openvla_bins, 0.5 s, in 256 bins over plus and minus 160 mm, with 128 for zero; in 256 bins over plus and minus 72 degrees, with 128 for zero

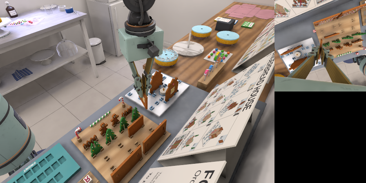R 21 -4 649, 5 74 67, -94 27 -23, 7. Base. Camera 1494, -6 -74 -67

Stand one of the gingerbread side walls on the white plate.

172 110 196 125 97 100 11 128 128 128
